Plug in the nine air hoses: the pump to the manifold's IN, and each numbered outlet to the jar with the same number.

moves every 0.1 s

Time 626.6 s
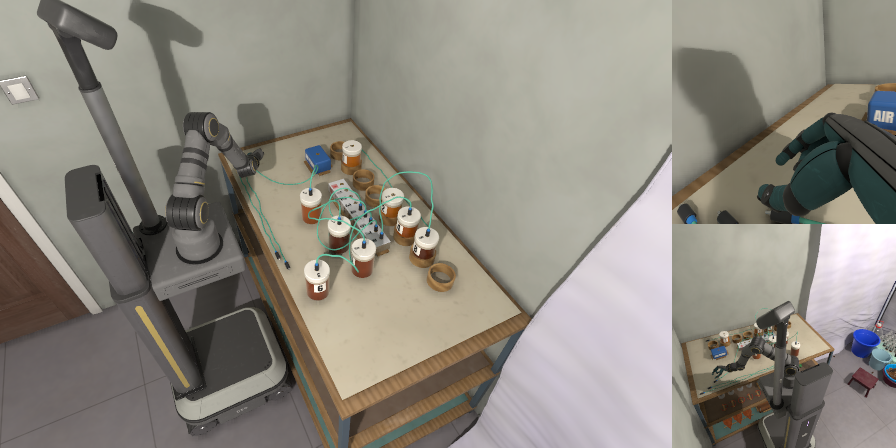C547 R409775607448557564575494566015t513520604i513558605m505536562e396685524

R503525499500491499500
R503530500500489500500
R502531499500491500500
R502527499500494500500
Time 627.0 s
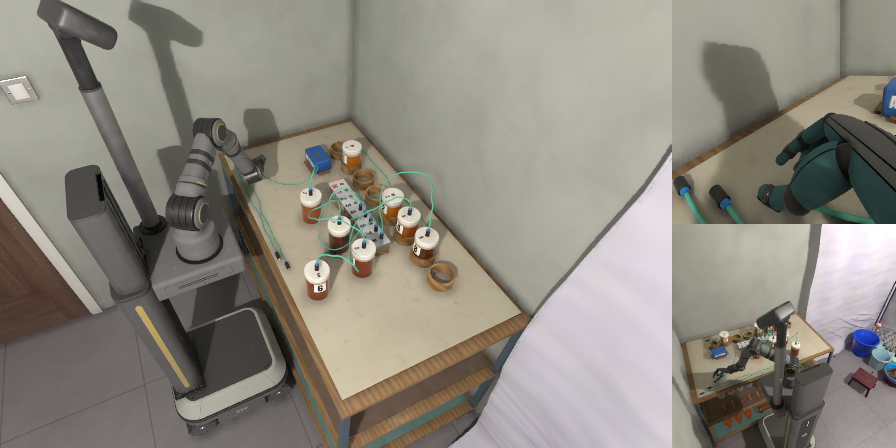C547 R410785606442558558567494574015t513520604i513558605m505536562e401693528

R501520499
R501515499500498500500
R500510499
R501507500e498508504
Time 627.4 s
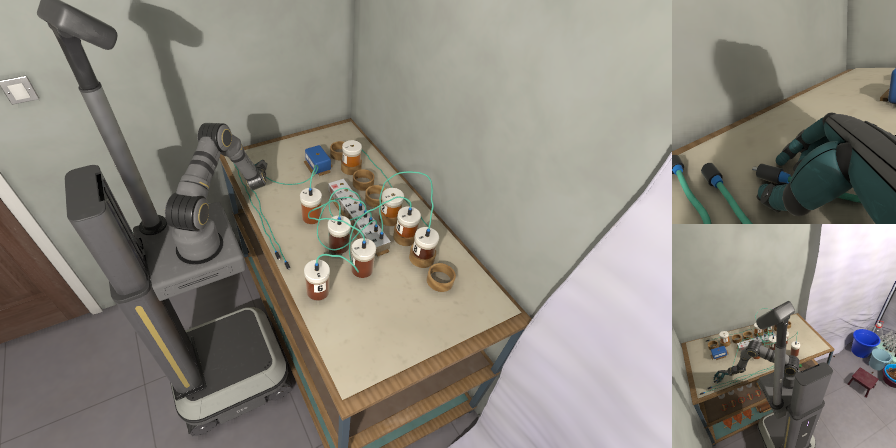C547 R410791606440558556565494576015t514520604i513558605m505536562e403698530

R500505500
Rt497500500
Rt497503500i500496500
hold
R499504500i500495500
Rt497504500i500494500
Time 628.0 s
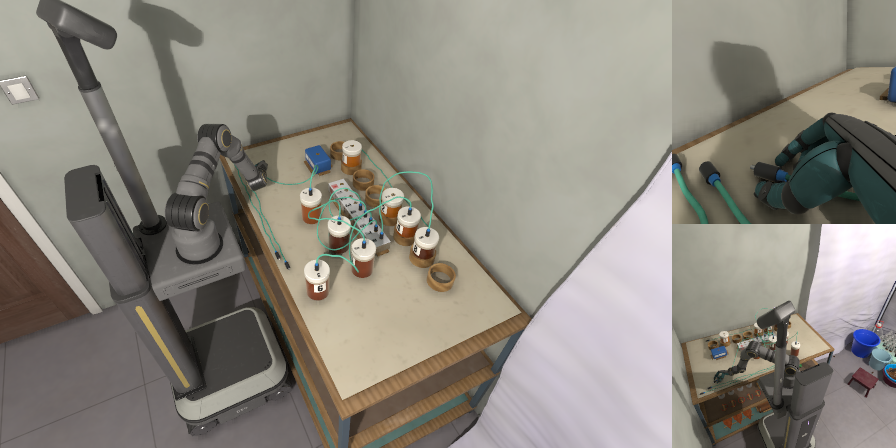C547 R410792606440557556565493576014t516520604i513557606m505536562e402699530

Ri500494500
Rt496505500i500493499
Rt496505500i500491499
R498504500t496505500i500491499
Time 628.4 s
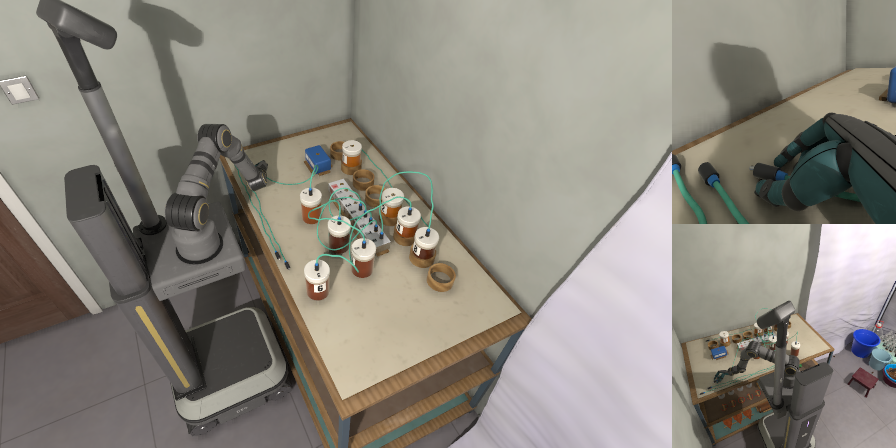C547 R410792606440557557565493576011t516522605i513555607m505536562e402699530

Rt496506500i500490499
R498504500499500500500t497507499i501489498
Rt497508499i501488498
Rt497508499
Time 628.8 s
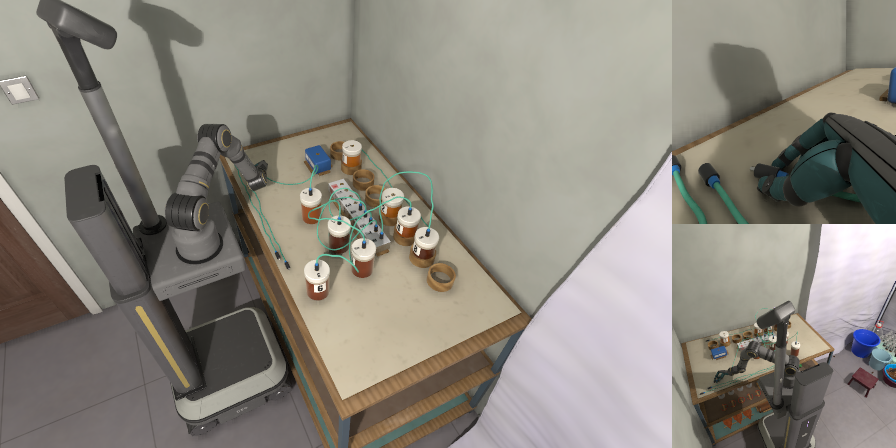C547 R410791606441557557565493575004t516526605i514550607m505536562e402699531

Rt497503499i501492498
Rt498511497i502485495m500500499
Rt499519492i504476489m500500497
Rt500527488i505471485
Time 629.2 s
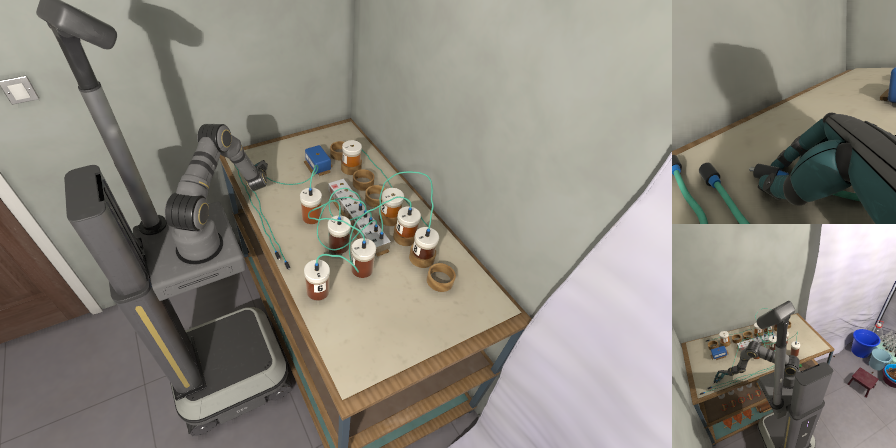C547 R410792607440557557565493576002t516528605i514548606m505536561e402699531

R499504499m500500497
Ri505471485m500500497
hold
hold
Rm500500497
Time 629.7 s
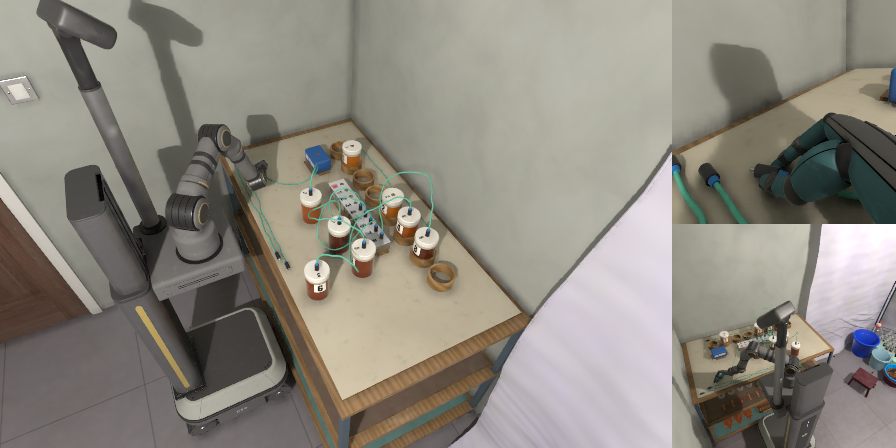C547 R410792607441557557565493575001t516529605i514548606m505536557e402699531

hold
hold
Rm500500498
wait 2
R499499498m500501499
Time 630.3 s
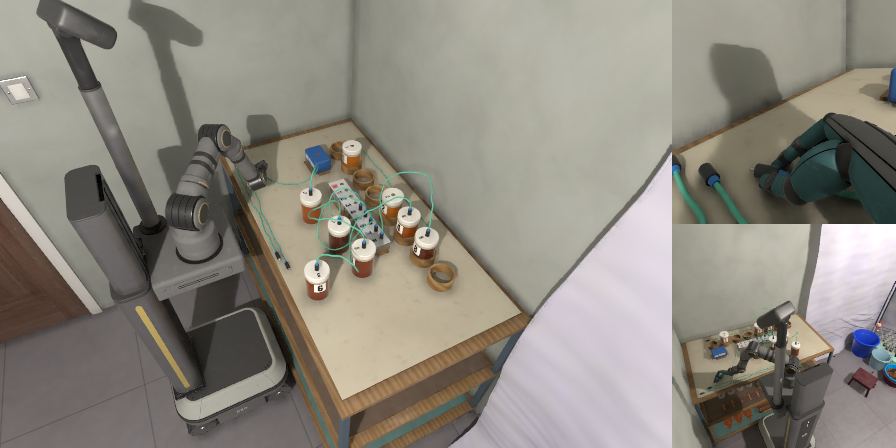C547 R410792607441557557565493575001t516529605i514548606m505537554e402699531

R500493498
R504480498498501499500
R510466498498502497500t500522491i505474488
R520454496497503494500t499515495i503481493m500501499
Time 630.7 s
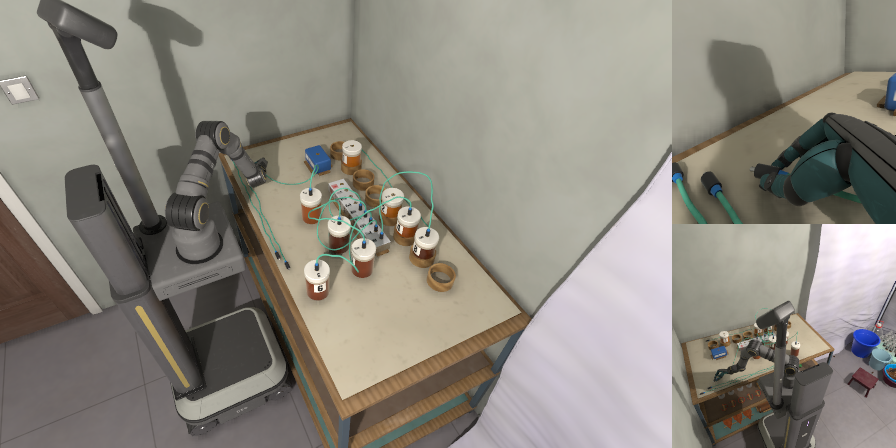C547 R411786606442559556566493575002t516529605i513548606m505538553e402694528

R530451494495504492500t499512496i503484494
R541454491493506489500e496462475
R549460488491508487500e496468476
R553466484490509485500e496474478
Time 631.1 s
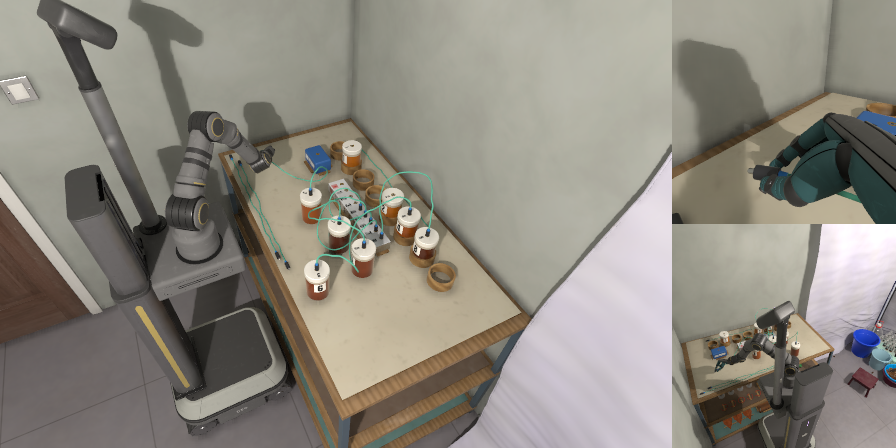C547 R424771603453569555570490571004t514527605i516548607m505538552e401681520

R555469481490510485500t502517494i501483493
R555472477490510485500t502515495i500485494
R554473475489510486500
R553473474489510486500t504514495
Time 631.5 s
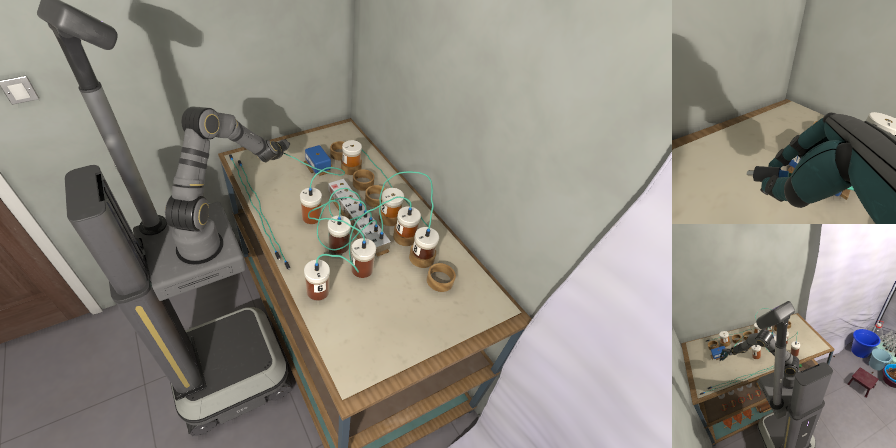C547 R443762596473582550575486564004t513527605i514548606m505538552e401673513

R553474473489510486500
R553474472489510487500i502486495
R553475471489510487500
R553475470488510488500t501514496
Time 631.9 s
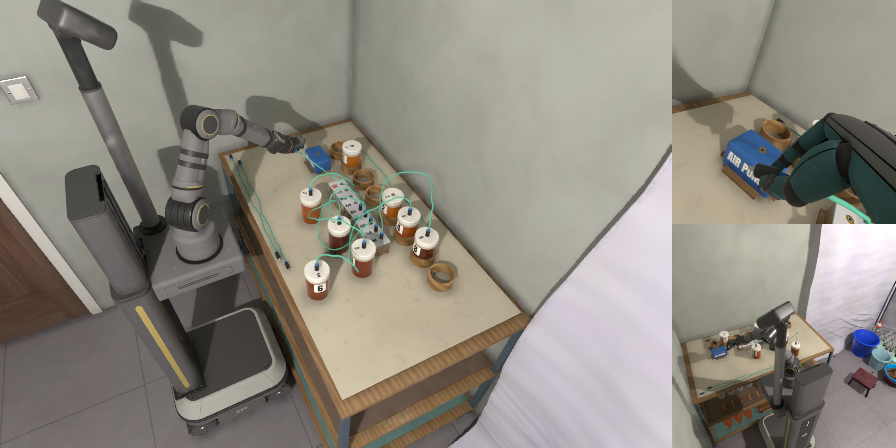C547 R462753587492591541580481557003t516527605i513548606m505538552e403669506

R551477470488510488500t500514496
R552476469488511488500
R551476468489511488500e523495475
R550476466488511489500e521497479
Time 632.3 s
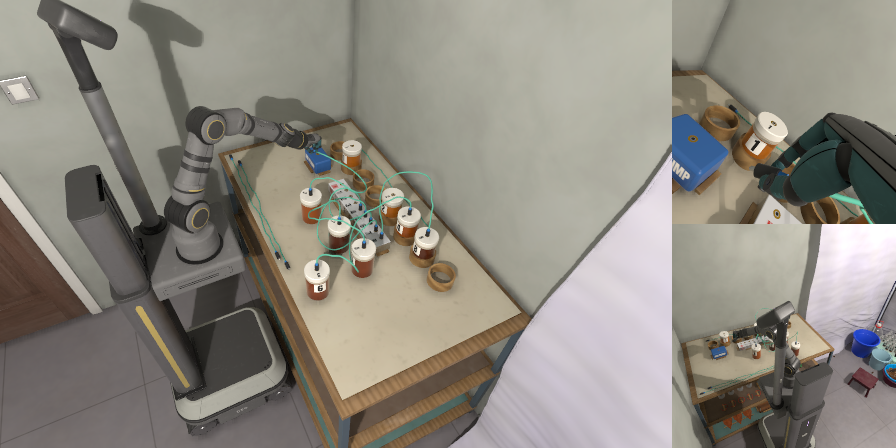C547 R480745576510596527584477550003t516527605i513548606m505538552e410666498

R549476465488510490500
R548477464488510490500
R547478463488511490500t500516494i503483493
R546478461488511490500t501519493i504480492
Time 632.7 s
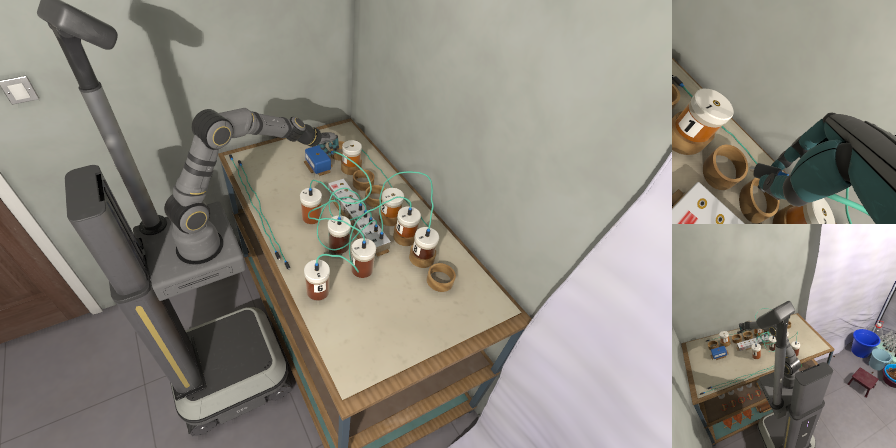C547 R498737563524596511586473543003t516527605i513548606m505538552e415666494

R545477460487511491500t501521492i504478490
R544478459487511491500t501523491i505476489
R542480459486512492500t501526489i505473487
R535488467484512495500t501527488i505472486
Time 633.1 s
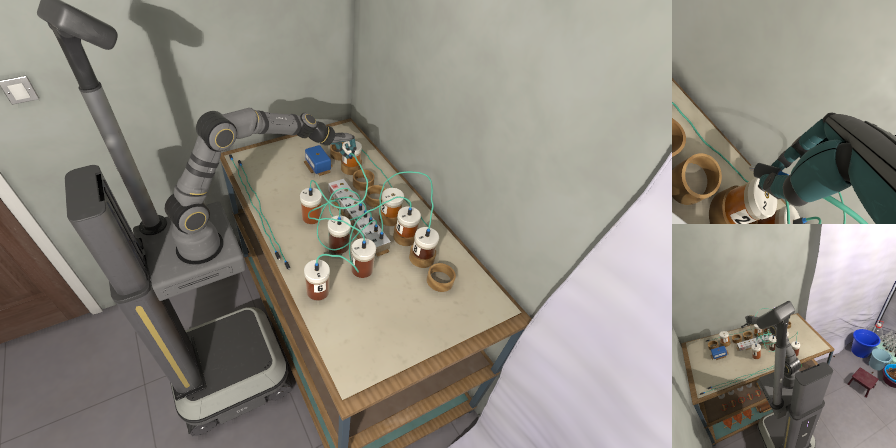C547 R513730549535594493589470535003t516528605i513548606m505538552e418667493

R526496477482511499500i506472486
R514506490481509504500
R505514499481507507500
R499521505480506509500
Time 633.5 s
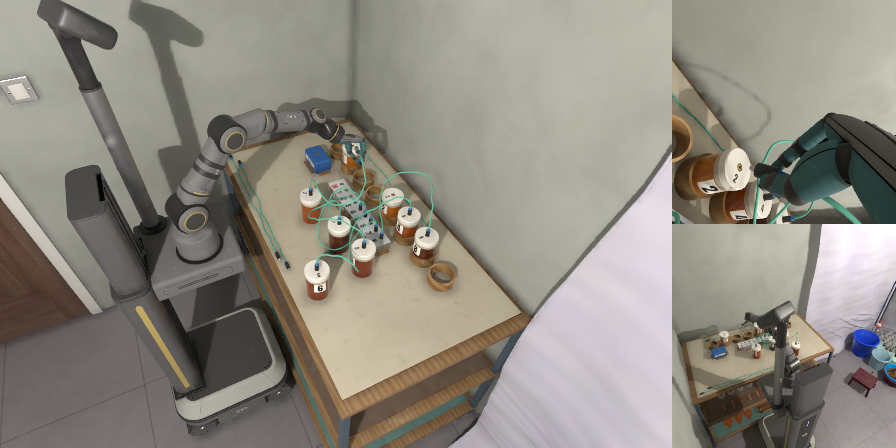C547 R520730542530590469593479530002t516528605i513548606m505538552e424673498

R497528507481506509500
R497541507483505509500t500519493i504478491
R497553507486503507500t499512496i502485495
R498562504491502505500
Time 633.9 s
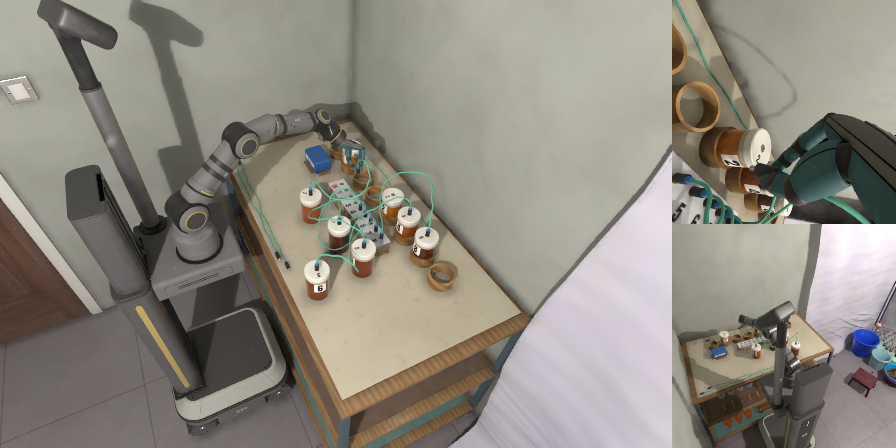C547 R519743544518584449596496527003t516528605i513548607m505538552e430685506

R499563502495501502500i503484494
R500557500
R500548500
R500536500
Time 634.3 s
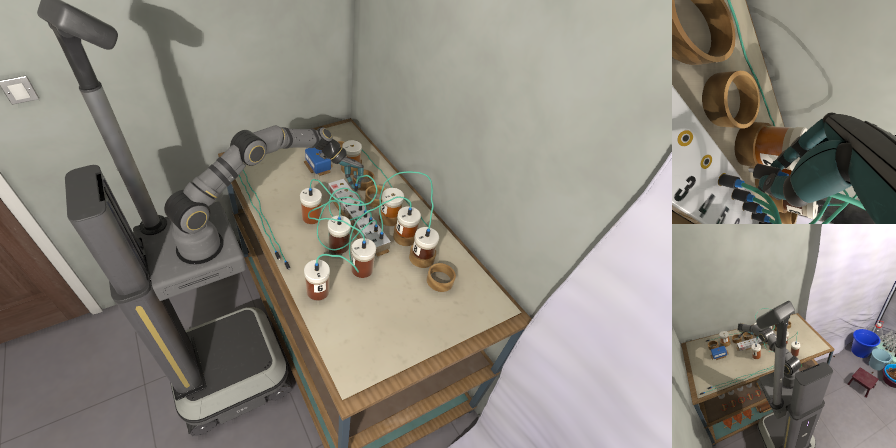C547 R518763545516581444596499526004t516527605i514548607m505538552e433695511

R500526499
R500514499
R500506499
hold
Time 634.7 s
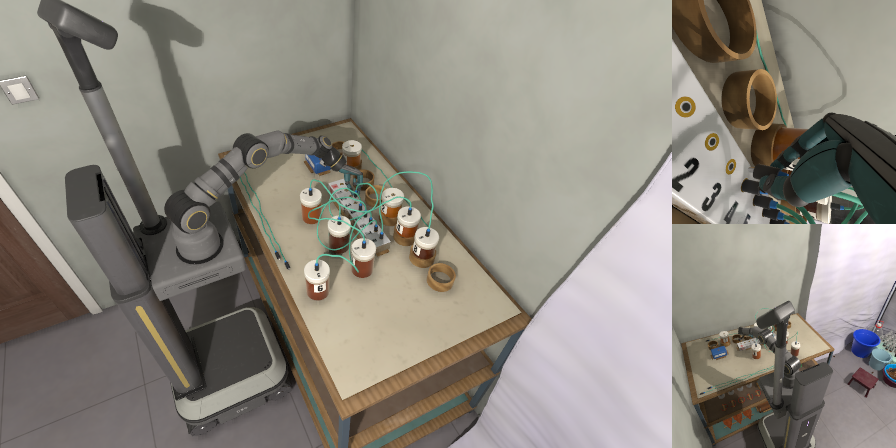C547 R518770545516582445596499526004t516527605i514548606m505538552e433698513

hold
Rt501514495i502485494
hold
hold
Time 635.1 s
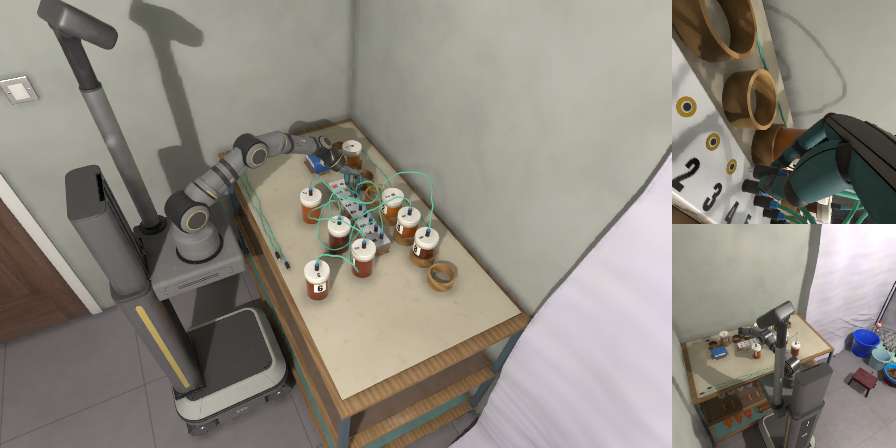C547 R518770545516582445596499526004t516527605i514548606m505538552e433698513

hold
hold
hold
hold
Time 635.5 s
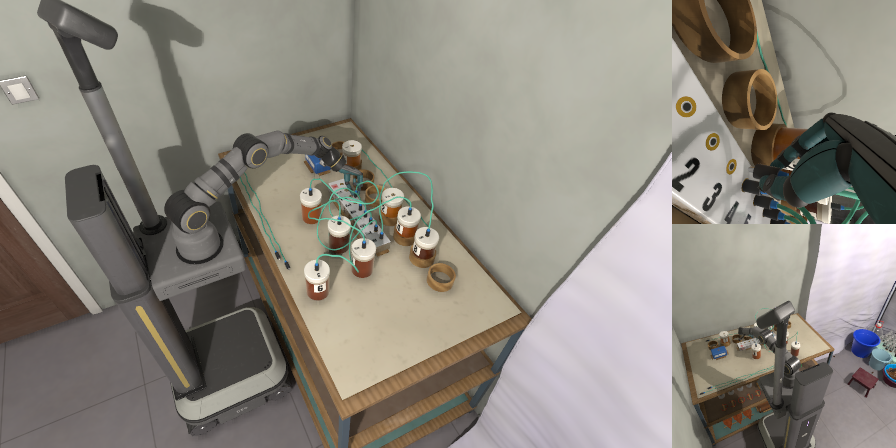C547 R518770545516582445596499526004t516527605i515548606m505538552e433698513

hold
hold
hold
hold
R500501499498498500500
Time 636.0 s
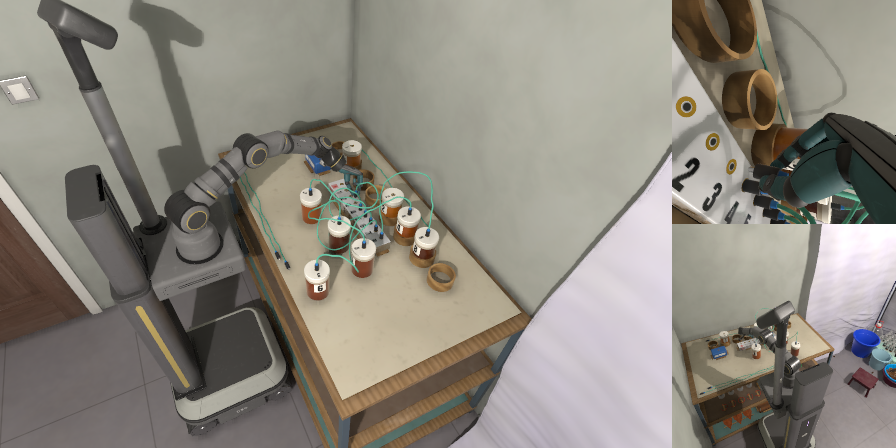C547 R518770545516582445596499526004t516527605i515548606m505538552e433698513

R499504499497495499500
R499506500495494498500
R499508500495493497500
R499509501496495498500
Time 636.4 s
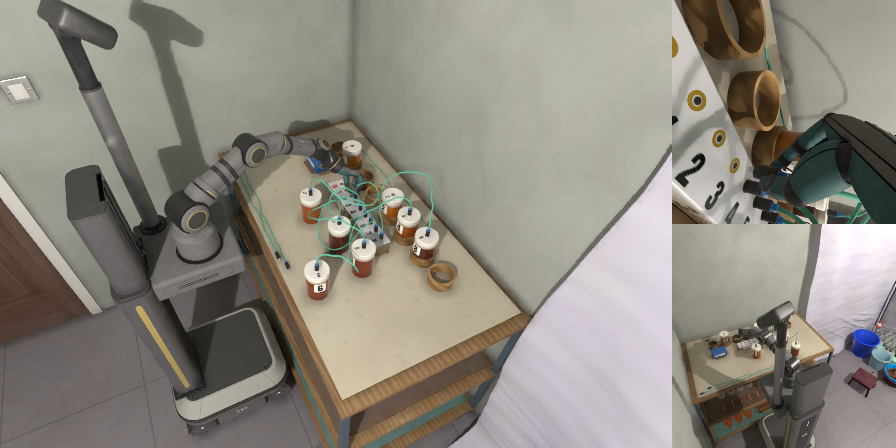C547 R518772545521579442595498532004t516527605i515548606m505538552e432699514

R499511500
R500510499499499500500
R500507499
R500505499t502514496
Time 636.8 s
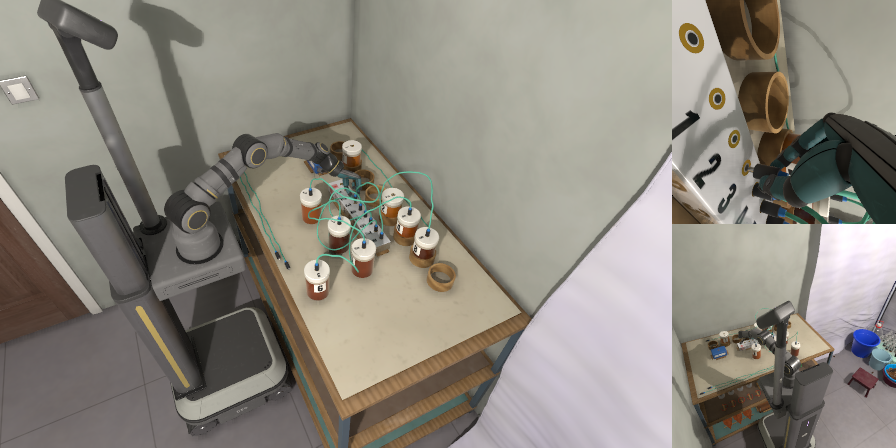C547 R518775545524577441594498535004t516527605i515548606m505538552e432700515

R500504499
R500504499
R500503500
Rt502517494i502483493
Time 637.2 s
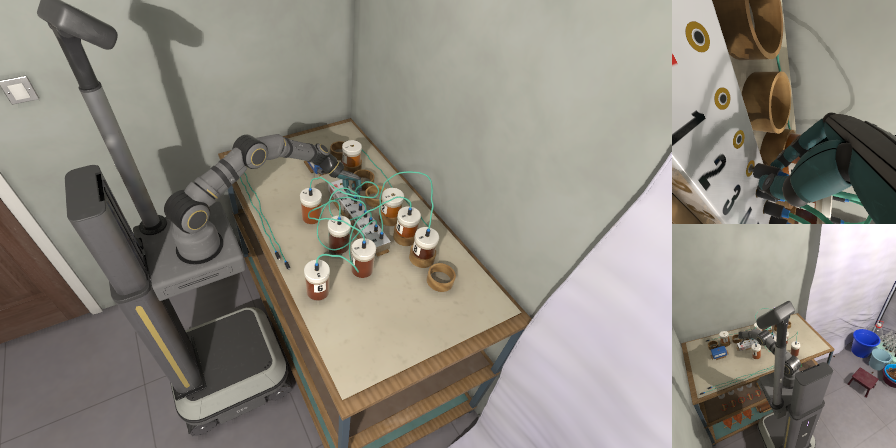C547 R518776545524577441594498535004t517527605i514548606m505538552e432701515

Rt502520493i502481492
R500502499t502522491i503478490
Rt502524490i502475488
Rt503526489i504473487
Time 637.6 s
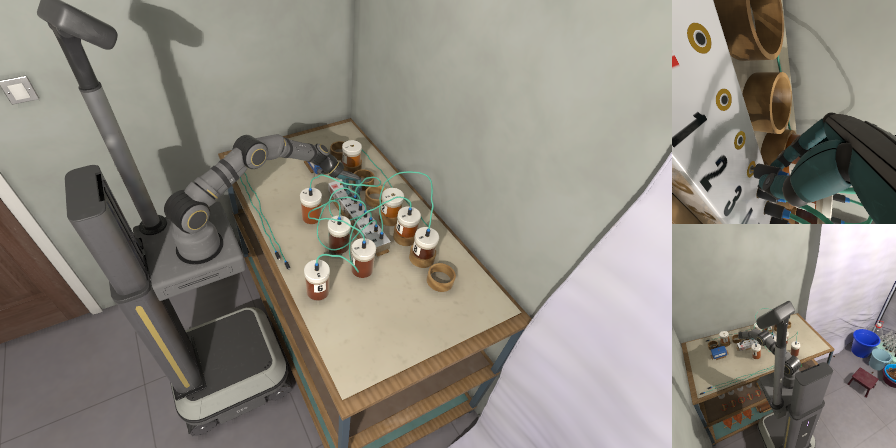C547 R518777545524577441594498535003t517528605i514548606m505538552e432701515

Rt503527488
R501501499
hold
hold
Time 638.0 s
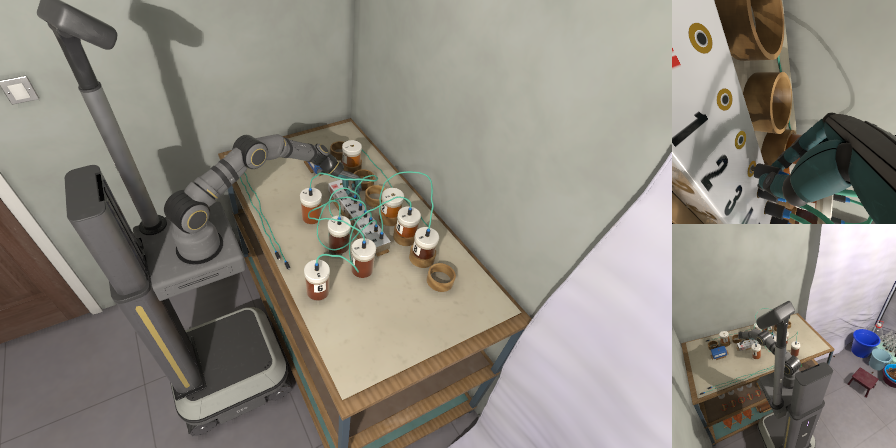C547 R518777545524577441594498535003t517528605i513547606m505538552e432701515

hold
hold
hold
hold
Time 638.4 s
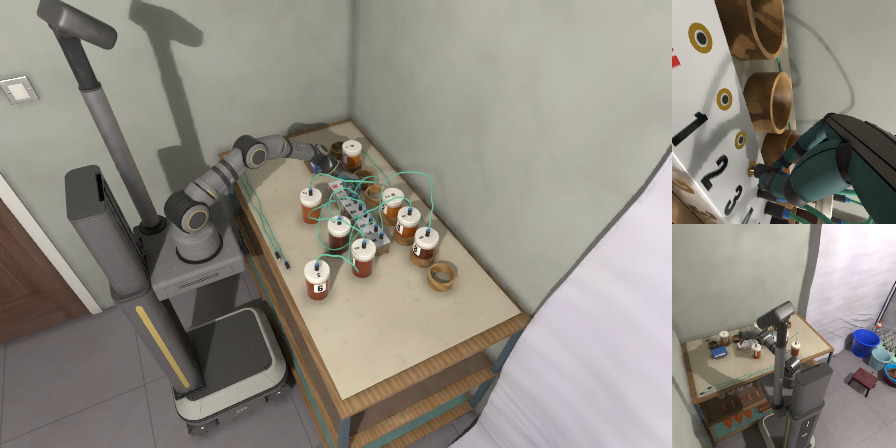C547 R518777545524577441594498535003t517528605i513547606m505538552e432701515

hold
Rt502531484i507468481
R501502499501500501500t502533483i507467480
R502504498502500502500i508466480
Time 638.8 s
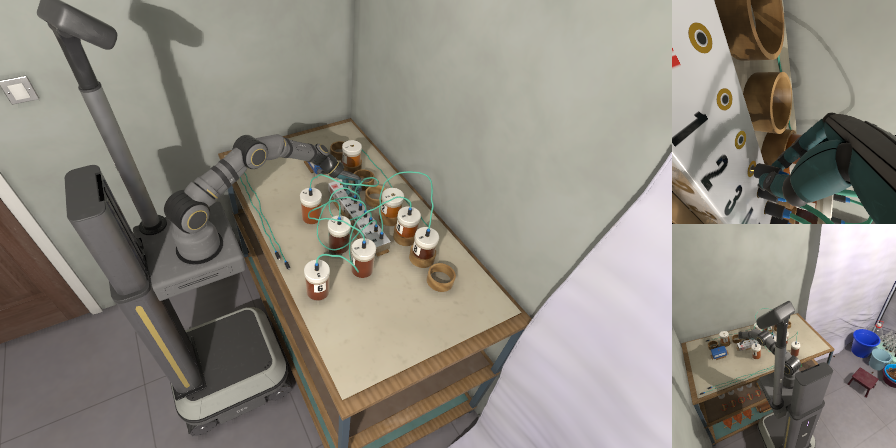C547 R518777545523577441594498535002t517528604i513547606m505538552e432701515

R501505498
R501508497
R500510498501500501500e504503497
R501511498
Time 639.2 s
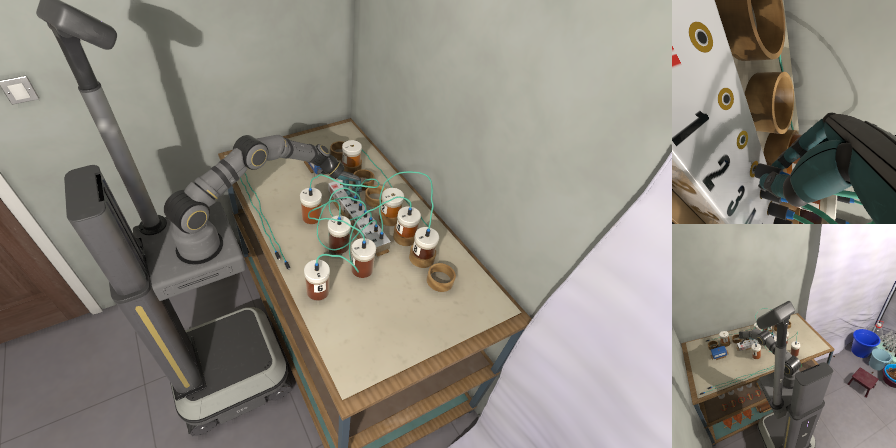C547 R518778545523578442594499535002t516528604i513547606m505538552e433701514

R501510498
hold
hold
hold
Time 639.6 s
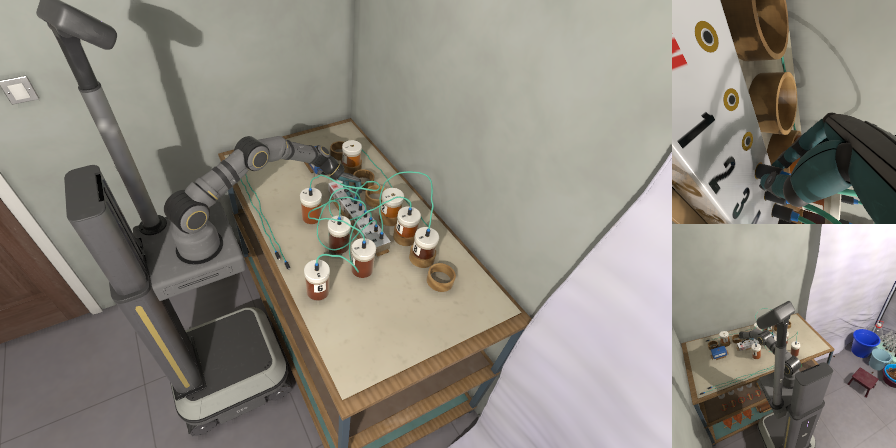C547 R518779545522579443594499535002t516529604i513548606m505538552e434702514

hold
hold
hold
hold
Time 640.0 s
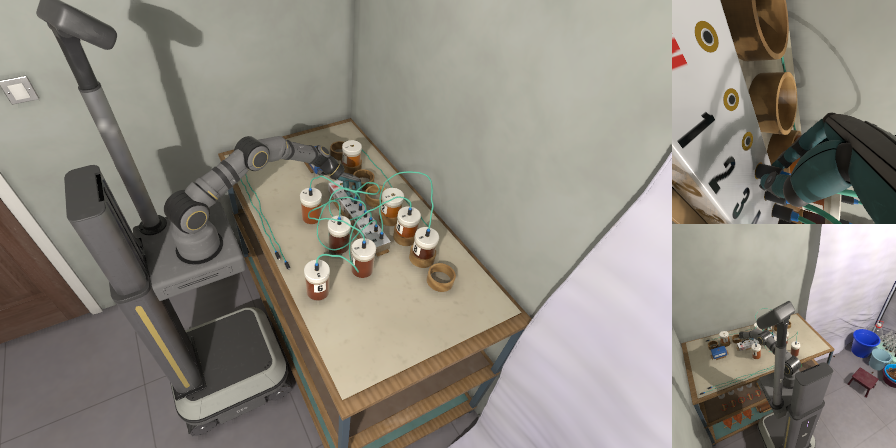C547 R518779545522579443594499535002t516529604i513548606m505538552e434702514

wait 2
R500506498
hold
R500504498
R500502498
R501501498
R501499499
hold
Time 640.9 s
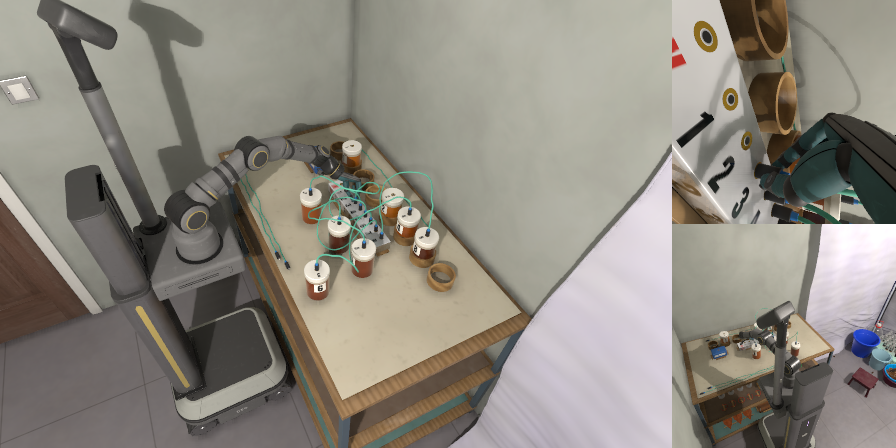C547 R518779545522579443594499535002t516529604i513548606m505538552e434701514

hold
Rt502529486i507468482
Rt501522491i505475488
Rt501516495i504481493
Rt500512497i502486495
Rt500504499i501495499
R500501499t500500499i501500500
Rt500499500i500501500
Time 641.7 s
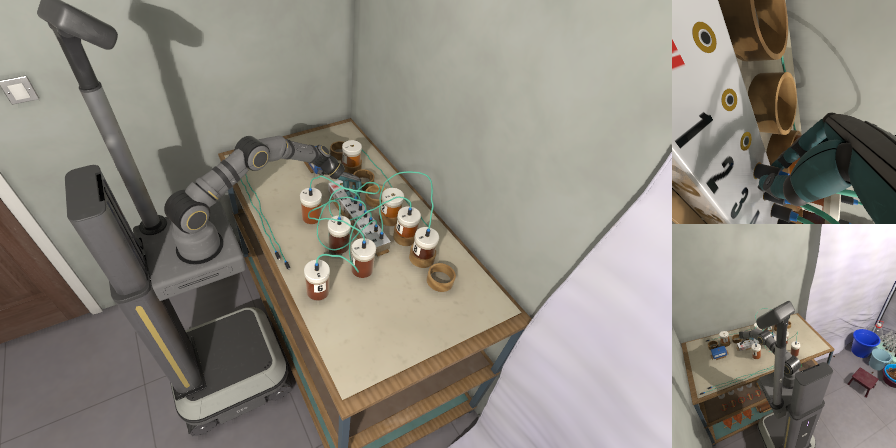C547 R518778545522579443594499535004t516527605i513549607m505538552e434701514

Rt500499499i500501499
R498498502t500498500i499502500
R497494506t500495500i499507499m500499502
R495488512t498491500i499515498m500499505
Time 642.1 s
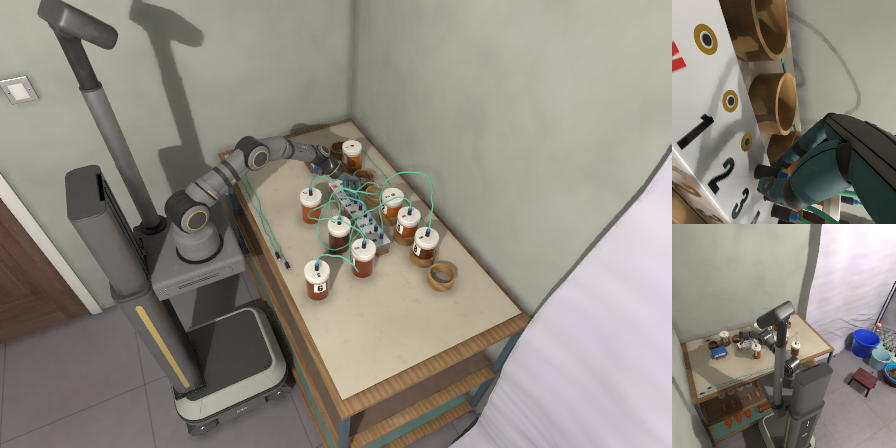C547 R518778545522579442594500535008t516525605i513551607m505538552e434701514

R493481516t498494500i500513495m500497505
R490470519t497498500i500506498m500499504
R487460520i500499500m500500506
R485450515
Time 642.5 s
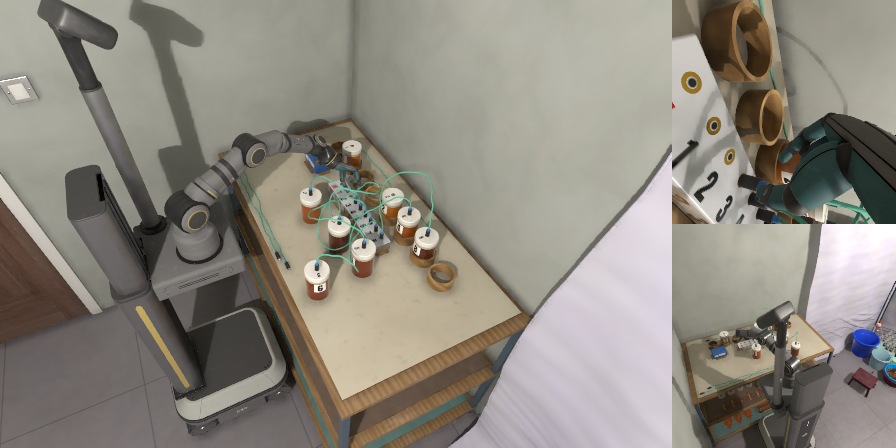C547 R514769552522579443594499535017t513519605i512561604m505536558e431699515

R484446508i500497501
R485450503
R487459500t500501500m500500501
R492474500
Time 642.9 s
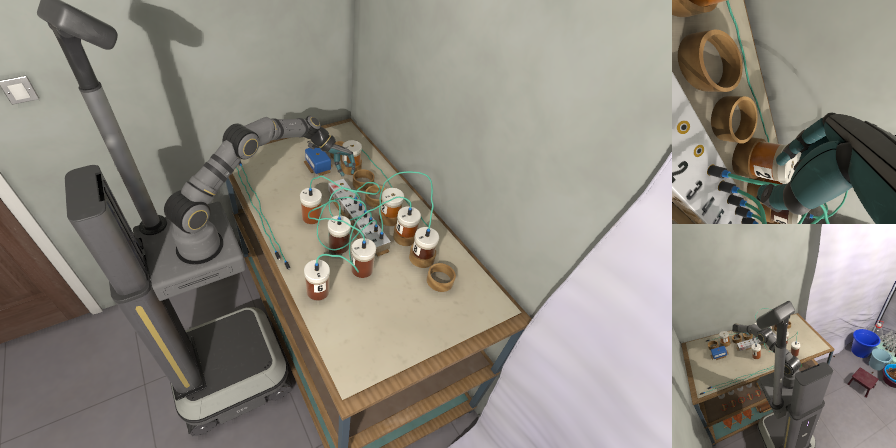C547 R509752554522579443594499535015t513520605i513559605m505537562e427689513

hold
hold
hold
hold
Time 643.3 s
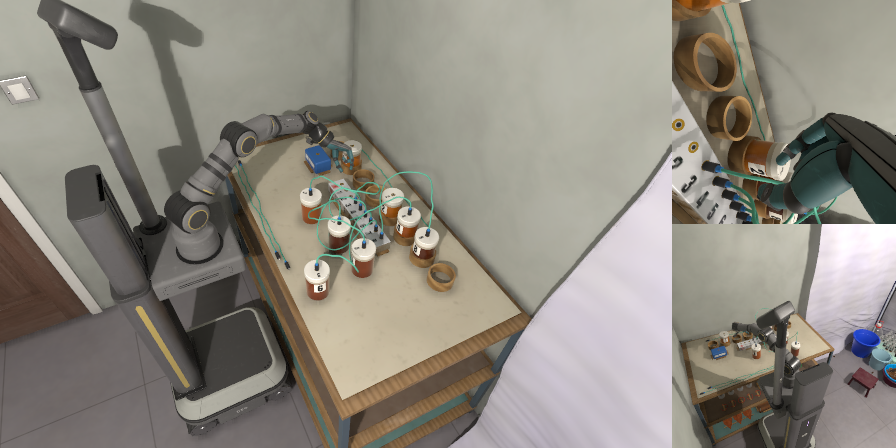C547 R508749554522579443594499535014t513521605i513558605m505537562e426687512

R503493490
R507486479
R511475465500499500500
R513469456
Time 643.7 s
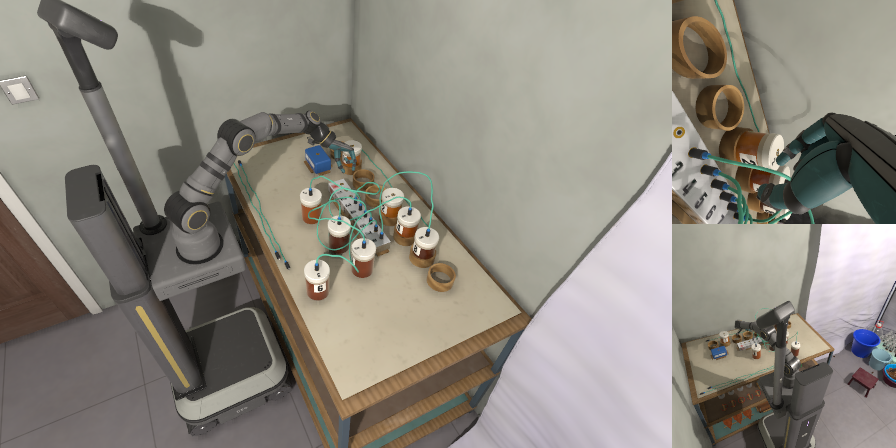C547 R510744547522579443593499536014t513521605i513558605m505537562e425683509

R512464450499499500500
R512463448
R510463449499500499500
R510463449
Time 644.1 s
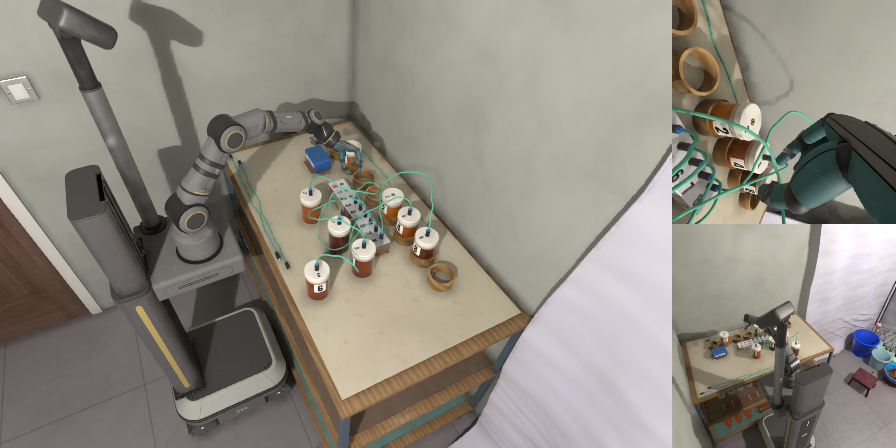C547 R514731530524578442593499536014t513521605i513558605m505537562e422672498

R508464448
R508467446499499500500
R507474443
R507482440499499499500
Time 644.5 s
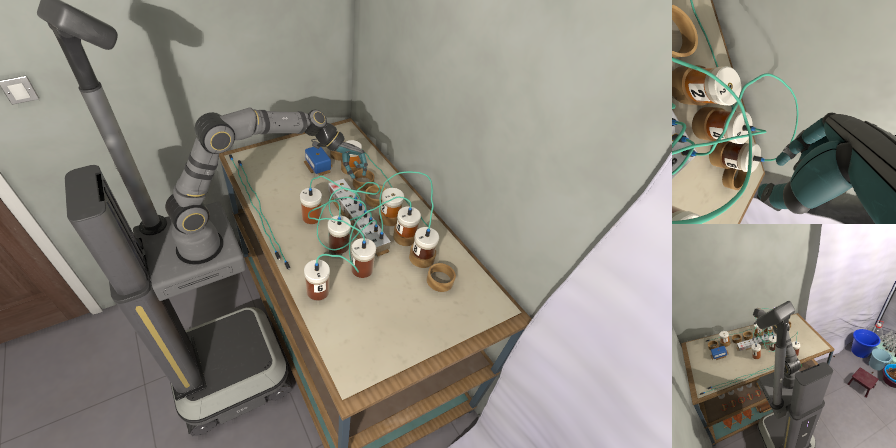C547 R517721511525578442593499538014t513521605i513558605m505537562e417665488

R506490438
R506494437499500499500
R506497439
R506498442499499499500
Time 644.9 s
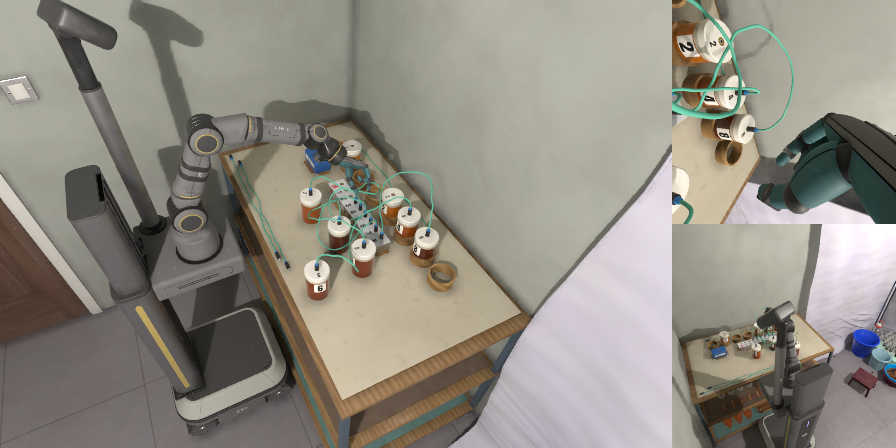C547 R519719489526577441593498538014t513521605i513558605m505537562e413661481

R505498450
R504499459
R503499475
R502500488
